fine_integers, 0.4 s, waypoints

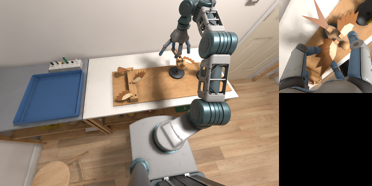R 567 -168 219, -8 0 -100, -100 4 8, 49, tips 0 -33 156, 98 0 155, 0 35 157, -99 0 155. Base. Head -8 61. Camera 4 155 737, 48 -7 -87, -14 -99 0
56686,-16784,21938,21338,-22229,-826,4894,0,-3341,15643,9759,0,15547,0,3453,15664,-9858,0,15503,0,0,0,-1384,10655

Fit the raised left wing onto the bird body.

56740,-16891,20991,21357,-22235,-839,3426,0,-2023,15145,9767,0,15541,0,1278,14817,-9875,0,15491,12,0,-1,-1409,10640
